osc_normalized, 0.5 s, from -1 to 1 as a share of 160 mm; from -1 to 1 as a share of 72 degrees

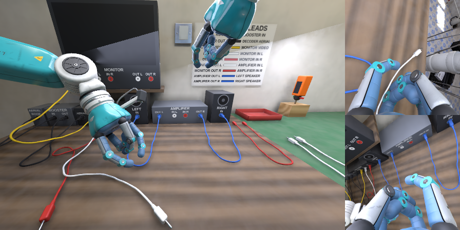R 485 -78 1083, 60 26 -76, -69 -31 -65, 0, tips 0 18 96, 15 0 123, 0 -16 68, -15 0 123. L 374 83 889, -30 -57 -77, -36 -68 64, 0, tips 0 -17 96, 15 0 123, 0 16 68, -15 0 123. Base. Head 0 20. Camera 170 0 1061, 94 0 -35, 0 -100 0

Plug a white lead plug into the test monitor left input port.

[0.000, 0.000, 0.000, 0.000, 0.000, 0.000, 1.00, 0.000, 0.000, 0.000, 0.000, 0.000, 0.000, 0.000, 0.000, 0.000, 0.000, 0.000, 0.000, -0.263, -0.175, -0.173, -0.001, 0.001, -0.183, 1.00, 0.000, 0.000, 0.000, 0.000, 0.000, 0.000, 0.000, 0.000, 0.000, 0.000, 0.000, 0.000, 0.000, 0.000, 0.000, 0.000, 0.000]
